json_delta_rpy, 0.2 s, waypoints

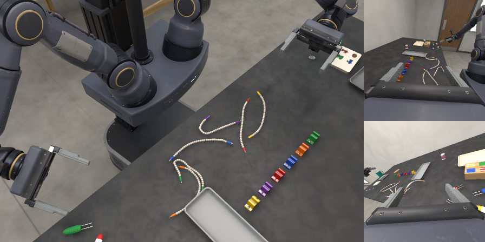R 271 -536 131, 89 37 -27, 27 -90 -35, 110. L 519 100 193, -3 -99 -17, -100 3 0, 109. Camera 640 -595 793, -35 44 -82, 79 61 -1

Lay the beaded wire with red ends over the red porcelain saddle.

{"right": {"position": {"x": -0.7, "y": -0.4, "z": 0.2}, "rotation": {"roll": 0.0, "pitch": -0.1, "yaw": 0.0}}, "left": {"position": {"x": -7.7, "y": -28.4, "z": -18.4}, "rotation": {"roll": 6.0, "pitch": 1.2, "yaw": 4.6}, "grip": 0.65}}
